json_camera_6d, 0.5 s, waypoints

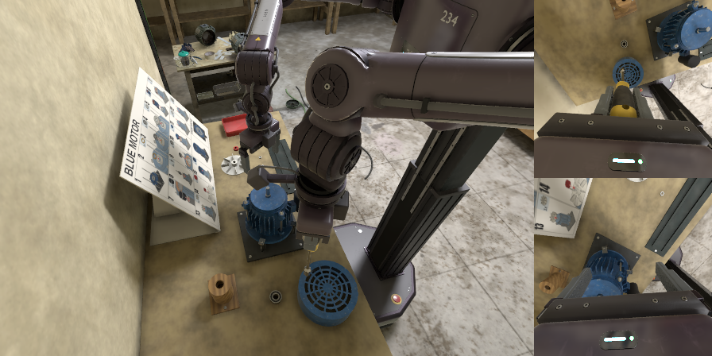R -16 -57 833, 3 66 75, 69 -56 46, 110. L 78 98 490, 4 65 76, 20 -75 64, 33. Base. Camera 821, -3 -66 -75
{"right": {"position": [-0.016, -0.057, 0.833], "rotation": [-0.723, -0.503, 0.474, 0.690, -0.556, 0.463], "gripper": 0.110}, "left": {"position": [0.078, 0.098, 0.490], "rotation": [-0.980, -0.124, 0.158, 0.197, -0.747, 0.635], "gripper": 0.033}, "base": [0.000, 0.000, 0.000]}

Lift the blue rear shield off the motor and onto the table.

{"right": {"position": [0.003, 0.011, 0.759], "rotation": [-0.839, -0.391, 0.378, 0.543, -0.640, 0.544], "gripper": 0.110}, "left": {"position": [0.078, 0.098, 0.490], "rotation": [-0.980, -0.123, 0.157, 0.196, -0.744, 0.638], "gripper": 0.000}, "base": [0.000, 0.000, -0.001]}
